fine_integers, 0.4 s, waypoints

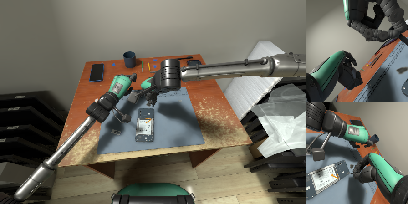R 464 6 845, -2 -11 -99, 83 55 -7, 0, tips 13 38 125, 21 48 122, 4 54 123, -9 33 67, -19 34 62. L 582 95 824, 73 -26 -63, -52 38 -76, 10, tips 17 -29 107, 18 -65 108, 6 -43 74, -10 -40 66, -21 -40 60. Base. Head 0 44. Camera 148 0 1258, 60 0 -80, 0 -100 0
46356,643,84458,14612,27327,-1633,0,1292,3811,12452,2062,4814,12248,413,5381,12259,-878,3257,6725,-1930,3408,6236,58224,9463,82445,-12074,21019,-8732,1043,1731,-2887,10656,1775,-6536,10808,590,-4324,7389,-966,-3991,6583,-2093,-3952,5952,0,0,0,25,7664

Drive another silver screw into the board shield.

46545,643,84334,18477,25063,-1901,45,1097,4606,12174,2026,4665,12203,466,4898,12027,-901,3256,6685,-1834,3420,6263,58236,9445,82425,-12076,21023,-8734,1032,1735,-2837,10682,1783,-6472,10797,584,-4333,7409,-972,-4027,6509,-2071,-3952,5967,1,6,3,38,7662
